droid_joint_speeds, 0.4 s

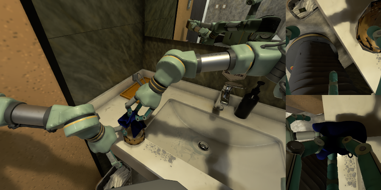R joints 114 37 -107 115 -88 58 -37, 464 -44 149, 13 49 -86, 11 -87 -48, 7, tips 0 -16 146, 9 5 148, -8 3 145. L joints 97 31 -102 131 -130 82 34, 407 49 36, 21 -23 -95, 66 -68 31, 120, tips 0 68 147, 59 -33 147, -59 -34 147. Torso joints 251. Base. Head -10 36. Camera 112 -16 502, 79 -14 -59, -17 -98 0

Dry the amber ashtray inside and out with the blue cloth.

[0.04, 0.04, -0.16, 0.47, -1.11, -0.18, 0.82, 0.95, 0.000, -0.041, 0.034, 0.043, 0.027, 0.064, -0.043, 0.025, 0.059, 0.00, 0.00, 0.00, 0.00, 0.00, 0.00, 0.00, 0.16, 0.000, 0.000, 0.000, 0.000, 0.000, 0.000, 0.000, 0.000, 0.000, 0.000, 0.000, 0.000, 0.000, 0.00, 0.00]
